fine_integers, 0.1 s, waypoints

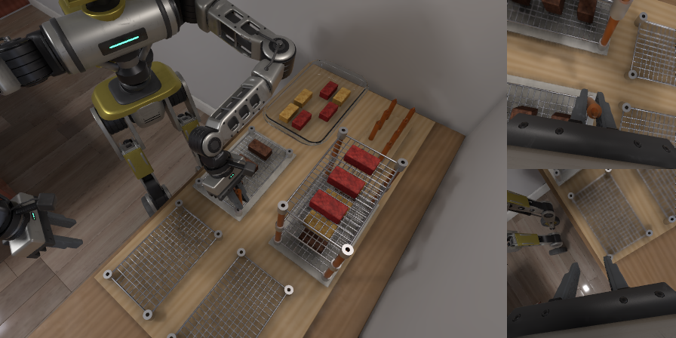R 428 -301 205, 1 34 -94, 100 -4 0, 42. L 522 62 97, 40 14 -91, 31 -95 0, 15. Base. Camera 840 -101 828, -44 28 -85, 56 83 -1
42769,-30136,20482,-20715,-19968,-3586,4239,52162,6242,9703,-29606,-4710,-6591,1483,0,0,0

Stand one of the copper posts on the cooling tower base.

42769,-30100,20498,-20582,-20153,-3614,4239,52345,5614,9305,-29714,-4681,-6482,47,-1,5,-7
